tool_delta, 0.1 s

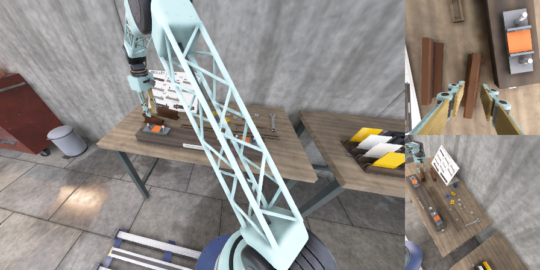R -349 489 791, 0 100 -1, -47 -1 -88, 41. Base. Head -20 42. Camera 597, 0 66 75, 100 0 0

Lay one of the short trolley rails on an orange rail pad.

R500500499500499500500 B500500500
